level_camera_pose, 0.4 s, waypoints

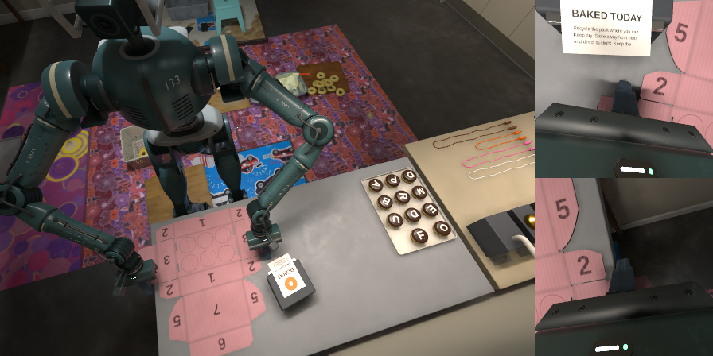R -422 940 82, 13 89 -44, -96 1 -26, 0. L -18 931 195, 13 89 -44, -96 1 -27, 0. Base. Camera 946, -2 88 48, 100 2 0
R395735271513589456404501474000 L496733299513589456404501473000 B500500500

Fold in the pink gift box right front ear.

R392735278512589456404500473000 L493733306513589457404501473000
